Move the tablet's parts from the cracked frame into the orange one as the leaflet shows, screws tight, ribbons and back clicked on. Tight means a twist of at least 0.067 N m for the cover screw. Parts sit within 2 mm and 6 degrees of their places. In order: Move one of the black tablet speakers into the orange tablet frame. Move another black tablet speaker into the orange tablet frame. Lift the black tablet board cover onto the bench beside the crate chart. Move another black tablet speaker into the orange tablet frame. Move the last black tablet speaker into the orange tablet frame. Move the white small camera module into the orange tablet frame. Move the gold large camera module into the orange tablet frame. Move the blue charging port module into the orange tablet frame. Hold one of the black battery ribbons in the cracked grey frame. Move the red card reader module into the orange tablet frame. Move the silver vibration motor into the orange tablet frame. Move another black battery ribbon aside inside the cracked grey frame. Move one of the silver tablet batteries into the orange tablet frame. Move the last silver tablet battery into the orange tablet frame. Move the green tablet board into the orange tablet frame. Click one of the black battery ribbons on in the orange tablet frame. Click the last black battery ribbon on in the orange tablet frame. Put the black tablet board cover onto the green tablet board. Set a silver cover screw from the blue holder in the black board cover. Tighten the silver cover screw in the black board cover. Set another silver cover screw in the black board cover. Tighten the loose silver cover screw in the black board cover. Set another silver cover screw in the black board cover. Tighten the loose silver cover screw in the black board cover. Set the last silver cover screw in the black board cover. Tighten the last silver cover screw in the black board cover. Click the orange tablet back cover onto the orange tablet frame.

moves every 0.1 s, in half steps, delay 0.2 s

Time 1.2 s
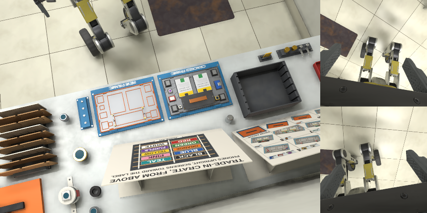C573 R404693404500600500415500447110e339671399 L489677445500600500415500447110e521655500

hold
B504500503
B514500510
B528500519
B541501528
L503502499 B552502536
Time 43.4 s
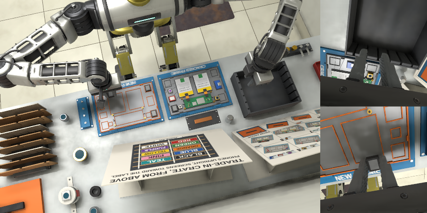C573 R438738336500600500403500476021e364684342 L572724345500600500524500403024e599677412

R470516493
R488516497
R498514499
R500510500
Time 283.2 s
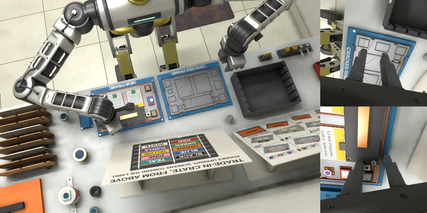C573 R445742307500600500562500422036e379704330 L551721358500600500524500403025e599677410

R500500500500448500500
R502500501500448500500
R500500500500446500500
R500500500500446500500
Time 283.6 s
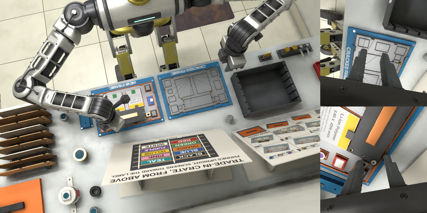C573 R445742307500600500588500452036e379704330 L551721358500600500524500403025e599677410

R500500500500446500500
R500500500500446500500
R500500500500446500500
R500500500500448500500
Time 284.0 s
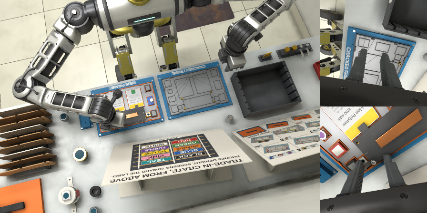C573 R445742307500600500600500491036e379704330 L551721358500600500524500403025e599677410

R500500500500448500500
R500500500500446500500
R500500500500446500500
R501500498500446500500
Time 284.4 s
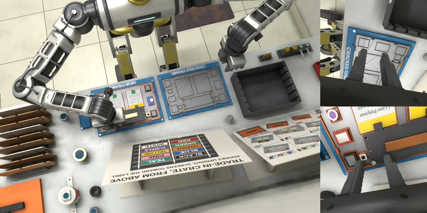C573 R445742307500600500595500530036e379704330 L551721358500600500524500403025e599677410

R501500498500446500500
R499500502500458500500
R496500505502480501500
R497502503
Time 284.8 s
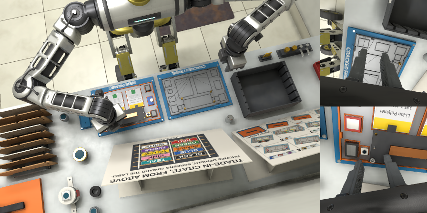C573 R446741307501600499578500563036e379704329 L551721358500600500524500403025e599677410

R504504495498502499500
hold
hold
hold
